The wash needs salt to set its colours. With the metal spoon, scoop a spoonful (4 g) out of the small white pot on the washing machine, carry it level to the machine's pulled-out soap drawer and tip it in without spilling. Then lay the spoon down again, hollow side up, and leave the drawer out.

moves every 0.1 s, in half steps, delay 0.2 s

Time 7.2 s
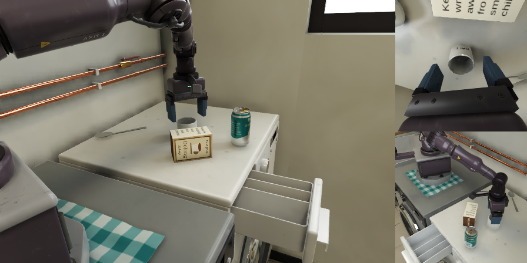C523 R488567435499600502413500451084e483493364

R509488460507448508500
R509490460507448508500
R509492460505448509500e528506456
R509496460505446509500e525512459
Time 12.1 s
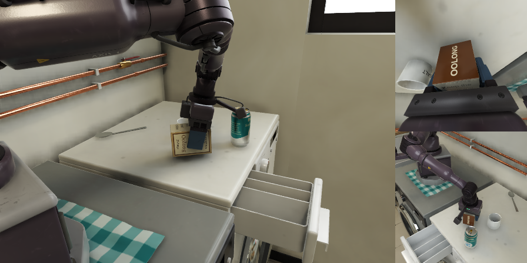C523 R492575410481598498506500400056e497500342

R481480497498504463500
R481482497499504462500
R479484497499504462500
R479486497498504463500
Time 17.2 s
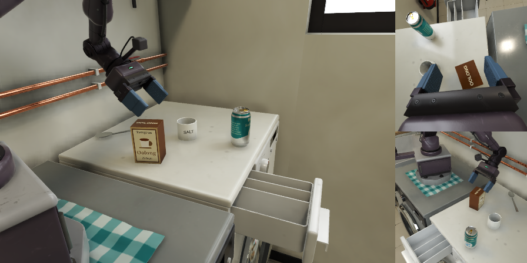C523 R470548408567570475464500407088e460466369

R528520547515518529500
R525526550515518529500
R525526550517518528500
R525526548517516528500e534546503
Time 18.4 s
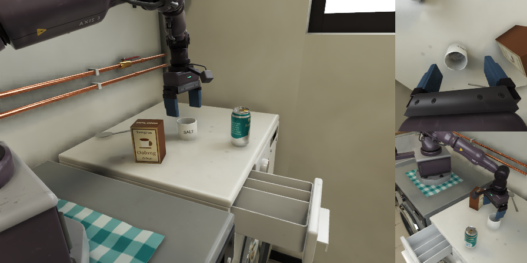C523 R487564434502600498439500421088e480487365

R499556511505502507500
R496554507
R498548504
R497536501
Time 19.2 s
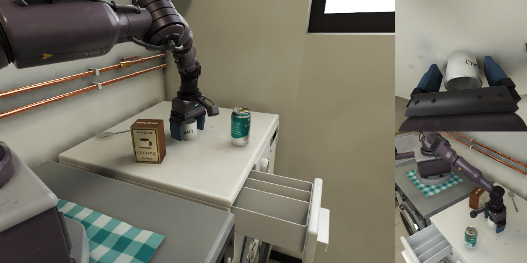C523 R487582438493600505438500422088e481503368

hold
R500500500500500500460
R500500500500500500460
R500500500500500500460
R500500500500500500460
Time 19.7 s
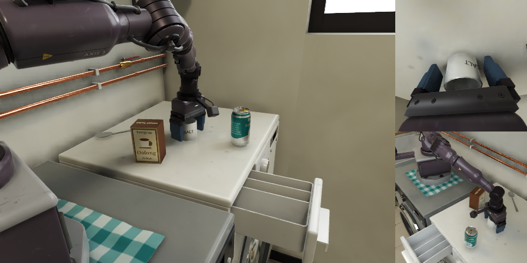C523 R487582438493600505438500422078e481503368

R500500500500500500490
R500500500502500501490
R500500500502500501490e505506494
hold
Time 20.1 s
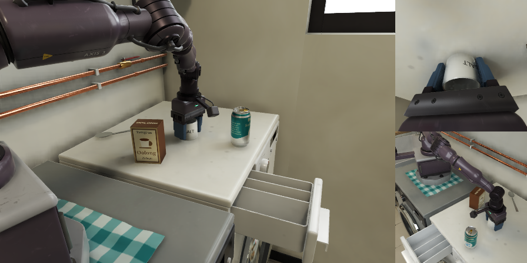C523 R487582438493600505438500422059e481503368

hold
hold
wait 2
R501490498
R501476498
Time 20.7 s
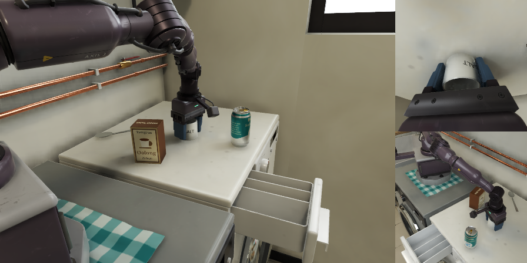C523 R487582438493600506438500422059e481504367

R503452495
R505432489
R512414479
R516406468
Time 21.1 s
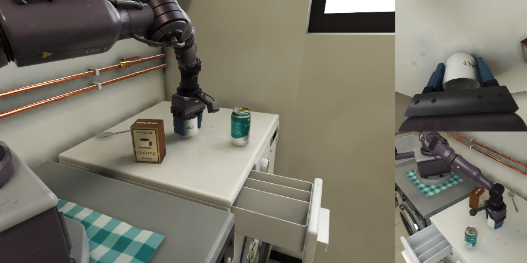C523 R487577437493600506438500422059e482500366

R519406456e521434448
R525412445e520438441
R533426434e522444433
R537446425
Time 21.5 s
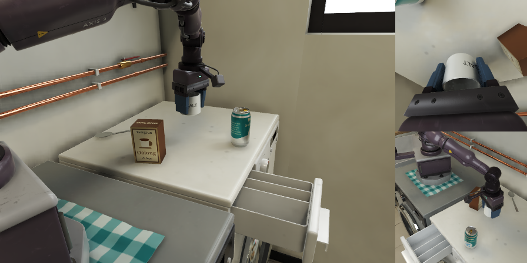C523 R491558431493600506438500422059e486486357

R541482417
R541516417
R538550423
R533570434
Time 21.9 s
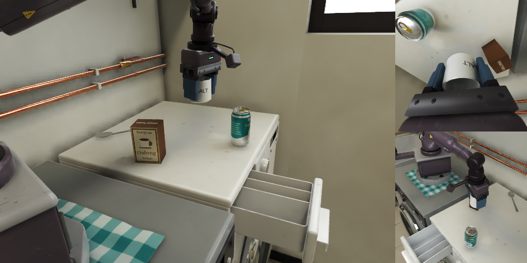C523 R498547415493600506438500422059e490475342

R527586444e526538470
R522594455e523546480
R516592468e519548494
R511582477e513544502
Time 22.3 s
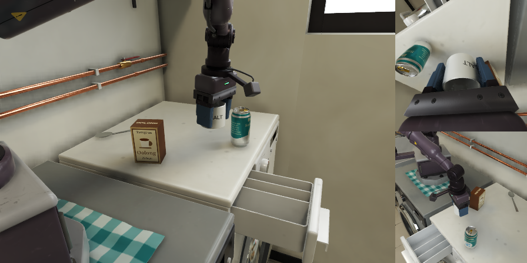C523 R505561401493600506438500422059e495479332

R506564487e509536504
R502544496e505526507
R500524500e502516505
R500510500
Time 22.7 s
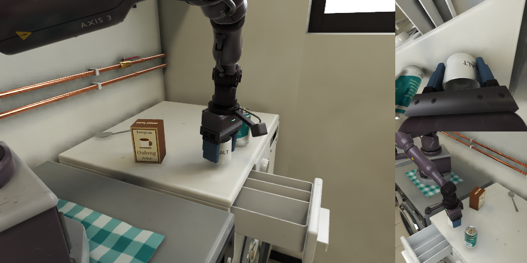C523 R507579395493600506438500422059e498488331

hold
R500500500
R500500500
hold
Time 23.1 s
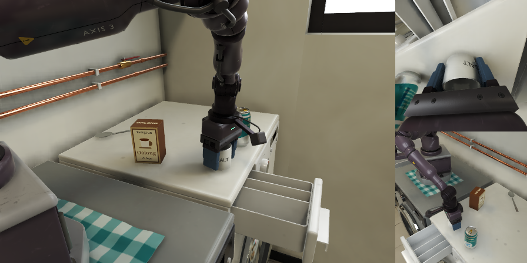C523 R507582395493600506438500422059e499490332

R500500500500500500535
hold
hold
hold
hold
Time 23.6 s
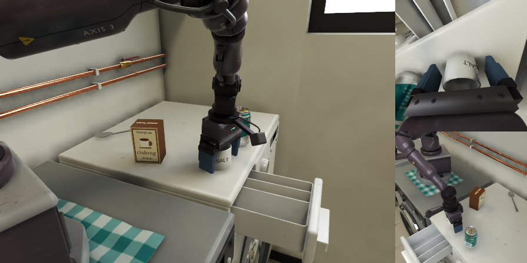C523 R507582395493600506438500422094e499490332

hold
R503490499
R504478495
R507460495
R507444495500498500500
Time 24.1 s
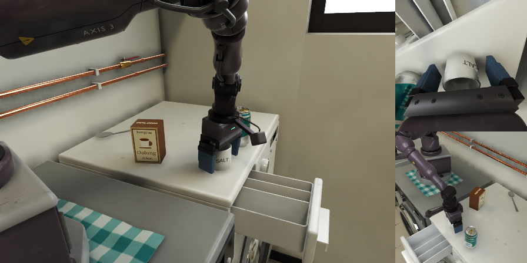C523 R508581395493600506438500422094e499490332

R499432502498494499500
R488426512498490499500
R467428526500482500500
R449434540500476500500e485472517
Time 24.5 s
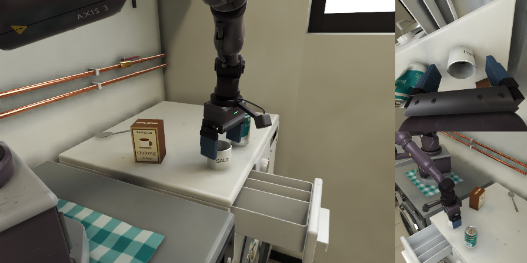C523 R509570394493600505439500421094e497483329

R436446553498470499500e484482532
R428456560499468497500e480486546
R424466565499466497500e478492554
R421474566501464498500
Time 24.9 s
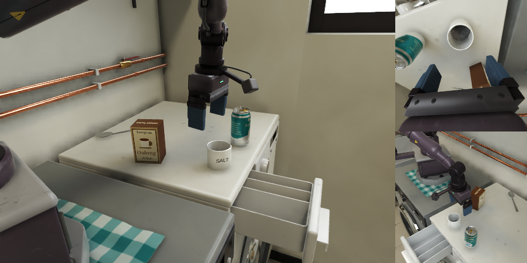C523 R499556402493600503453500412094e494476333

R420484568500464500500
R420494568498464499500
R420504568501464498500
R418514567501464498500e466530570
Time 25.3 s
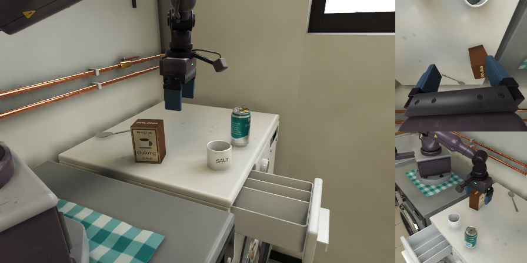C523 R482550416494600501478500403094e489476345

R421524566501464498500e463538571
R422530564501464498500e457542570
R424538563501466498500
R427546562501468498500
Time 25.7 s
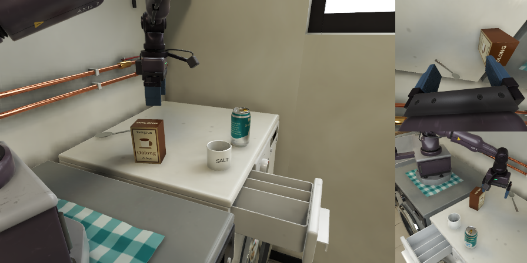C523 R465553431495600499504500400094e481481361

R431554560501468498500
R435560555503470499500
R443560548503474499500
R455556538503480499500
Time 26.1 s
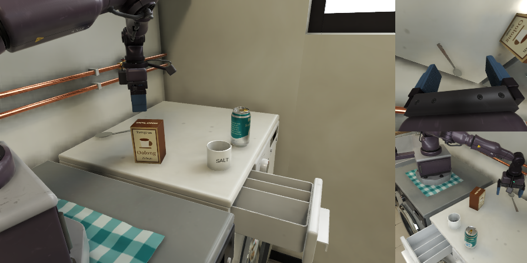C523 R450562444497600498529499404094e469492375

R472542526503486499500
R483528516500492500500
R494514508
R496504503
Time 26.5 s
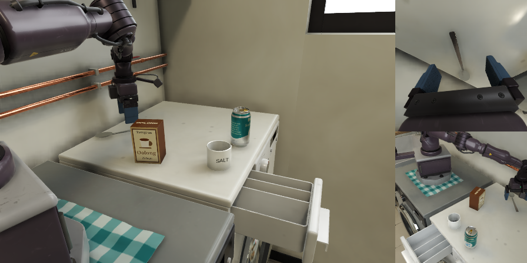C523 R440574453498600499544500410094e457502383

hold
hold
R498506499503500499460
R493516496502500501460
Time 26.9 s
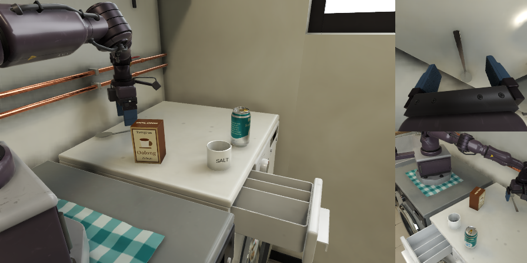C523 R438575454498600498545499411094e455504384

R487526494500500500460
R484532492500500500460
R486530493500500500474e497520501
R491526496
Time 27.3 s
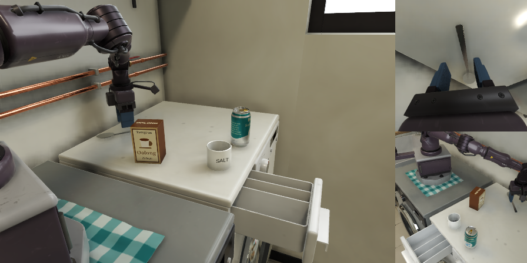C523 R437579453498600499545500411040e455505384

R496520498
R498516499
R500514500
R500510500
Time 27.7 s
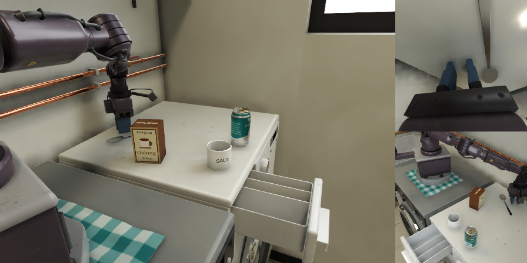C523 R435584452498600499545500411024e455509385

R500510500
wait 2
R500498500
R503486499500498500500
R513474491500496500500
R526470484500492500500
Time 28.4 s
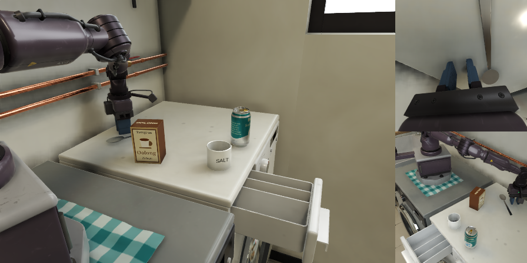C523 R435585452498600499545500411024e454509385

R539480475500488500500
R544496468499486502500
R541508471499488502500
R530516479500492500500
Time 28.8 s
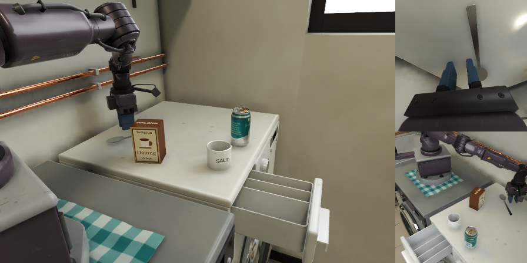C523 R440580449498600499550500413024e461504382

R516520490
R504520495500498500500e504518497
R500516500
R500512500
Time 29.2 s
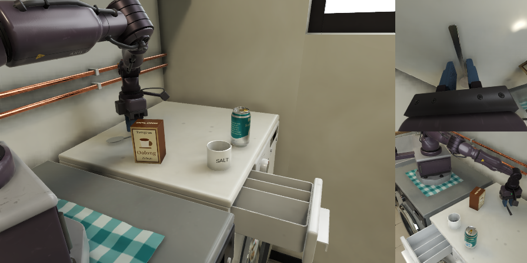C523 R446583444498600499555500417024e467503379

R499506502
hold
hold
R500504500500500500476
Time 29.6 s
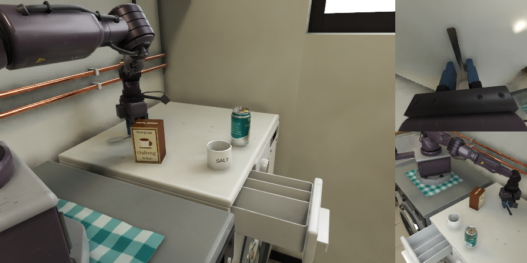C523 R446585444498600499556500417024e467506379

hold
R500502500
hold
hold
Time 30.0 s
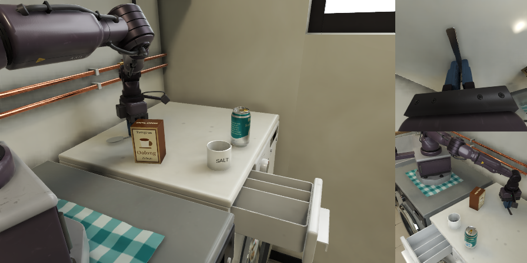C523 R446585444498600499556500417008e466506379

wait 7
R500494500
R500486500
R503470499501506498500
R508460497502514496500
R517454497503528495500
